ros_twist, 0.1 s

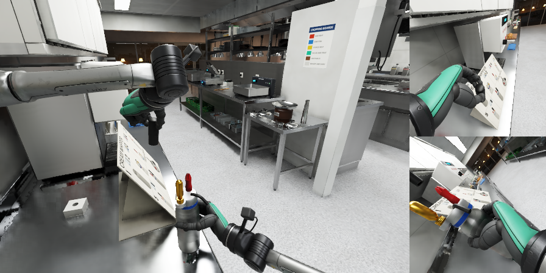R 493 219 115, -27 96 -3, 96 27 0, 51, tips 15 10 124, 21 76 125, 3 75 125, -12 78 121, -27 89 109. L 522 296 375, 51 13 -85, -14 -96 -23, 20, tips 14 -30 124, 24 -65 125, 7 -64 125, -10 -43 56, -22 -42 51. Base. Camera 108 27 534, 88 28 -39, 29 -96 -1

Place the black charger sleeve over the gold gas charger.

right_twist: {linear: {x: 0.000, y: 0.000, z: 0.000}, angular: {x: 0.00, y: 0.00, z: 0.00}}
right_gripper: {position: 0.036}
right_thumb: {thumb_x: 0.000, thumb_y: 0.000, thumb_z: 0.000}
right_index: {index_x: 0.000, index_y: 0.000, index_z: 0.000}
right_middle: {middle_x: 0.000, middle_y: 0.000, middle_z: 0.000}
right_ring: {ring_x: 0.000, ring_y: 0.000, ring_z: 0.000}
right_little: {little_x: 0.000, little_y: 0.000, little_z: 0.000}
left_twist: {linear: {x: -0.146, y: -0.216, z: -0.071}, angular: {x: -0.25, y: -0.12, z: -0.07}}
left_gripper: {position: 0.005}
left_thumb: {thumb_x: 0.000, thumb_y: 0.000, thumb_z: 0.000}
left_index: {index_x: 0.000, index_y: 0.000, index_z: 0.000}
left_middle: {middle_x: 0.000, middle_y: 0.000, middle_z: 0.000}
left_ring: {ring_x: 0.000, ring_y: 0.000, ring_z: 0.000}
left_little: {little_x: 0.000, little_y: 0.000, little_z: 0.000}
cmd_vel: {linear: {x: 0.000, y: 0.000}, angular: {z: 0.00}}
